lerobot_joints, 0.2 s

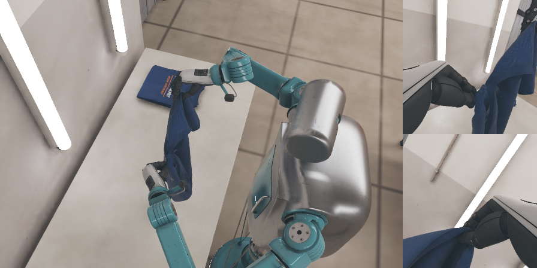R joints 79 36 -39 133 43 -106 67, 442 -139 802, 48 20 -85, 87 -3 49, 0, tips 15 37 125, 21 50 126, 4 48 126. L joints 63 46 -57 109 93 -44 42, 443 39 658, -25 -75 -61, -90 41 -13, 0, tips 14 -47 124, 23 -51 126, 4 -43 124. Torso joints 660. Base. Camera 270 615 1726, 6 -56 -83, -98 -17 4
{"right_j1.pos": 79.0, "right_j2.pos": 35.6, "right_j3.pos": -39.2, "right_j4.pos": 132.5, "right_j5.pos": 42.8, "right_j6.pos": -106.2, "right_j7.pos": 66.8, "right_grip.pos": 0, "right_thumb_x.pos": 15.4, "right_thumb_y.pos": 37.4, "right_thumb_z.pos": 125.1, "right_index_x.pos": 21.3, "right_index_y.pos": 50.0, "right_index_z.pos": 125.6, "right_middle_x.pos": 3.8, "right_middle_y.pos": 47.9, "right_middle_z.pos": 125.5, "left_j1.pos": 63.3, "left_j2.pos": 46.0, "left_j3.pos": -57.0, "left_j4.pos": 109.2, "left_j5.pos": 92.9, "left_j6.pos": -43.7, "left_j7.pos": 41.7, "left_grip.pos": 0, "left_thumb_x.pos": 14.5, "left_thumb_y.pos": -46.5, "left_thumb_z.pos": 124.4, "left_index_x.pos": 22.5, "left_index_y.pos": -50.7, "left_index_z.pos": 125.8, "left_middle_x.pos": 4.5, "left_middle_y.pos": -43.4, "left_middle_z.pos": 123.9, "t1.pos": 660.2, "forward.pos": 0.0, "left.pos": 0.0, "turn_left.pos": 0.0}

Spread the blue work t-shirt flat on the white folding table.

{"right_j1.pos": 86.3, "right_j2.pos": 33.0, "right_j3.pos": -47.2, "right_j4.pos": 132.0, "right_j5.pos": 39.8, "right_j6.pos": -109.4, "right_j7.pos": 70.3, "right_grip.pos": 0, "right_thumb_x.pos": 20.2, "right_thumb_y.pos": 77.8, "right_thumb_z.pos": 102.5, "right_index_x.pos": 17.8, "right_index_y.pos": 22.4, "right_index_z.pos": 110.3, "right_middle_x.pos": 5.5, "right_middle_y.pos": 33.8, "right_middle_z.pos": 117.5, "left_j1.pos": 60.1, "left_j2.pos": 44.7, "left_j3.pos": -59.6, "left_j4.pos": 111.4, "left_j5.pos": 83.6, "left_j6.pos": -38.0, "left_j7.pos": 53.4, "left_grip.pos": 0, "left_thumb_x.pos": 20.2, "left_thumb_y.pos": -83.2, "left_thumb_z.pos": 104.0, "left_index_x.pos": 17.7, "left_index_y.pos": -23.0, "left_index_z.pos": 110.9, "left_middle_x.pos": 5.3, "left_middle_y.pos": -33.6, "left_middle_z.pos": 117.8, "t1.pos": 662.3, "forward.pos": 0.0, "left.pos": 0.0, "turn_left.pos": 0.0}
